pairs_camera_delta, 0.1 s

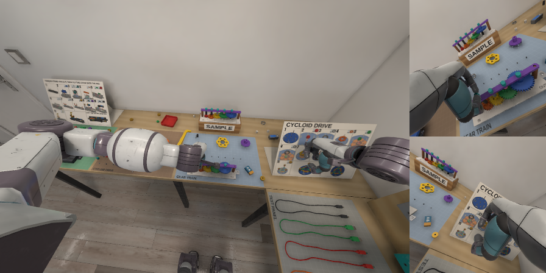R 425 106 559, 0 64 77, 14 -76 64, 11, tips 24 36 133, 26 80 135, 9 54 93. L -21 128 706, 0 64 77, -10 76 -64, 0, tips 24 -43 133, 27 -71 135, 8 -56 79. Base. Head 9 50. Camera 709, 0 -64 -76

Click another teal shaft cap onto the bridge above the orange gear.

R: position x=+0 y=+0 z=+0 grip=+1 thumb thumb_x=+0 thumb_y=+0 thumb_z=+0 index index_x=+0 index_y=+0 index_z=+0 middle middle_x=+0 middle_y=+0 middle_z=+0 | L: position x=+0 y=+1 z=+1 grip=-1 thumb thumb_x=+1 thumb_y=-6 thumb_z=-2 index index_x=+1 index_y=+7 index_z=-4 middle middle_x=+0 middle_y=+0 middle_z=+0 | base forward=+0 left=+0 turn_left=+0.0
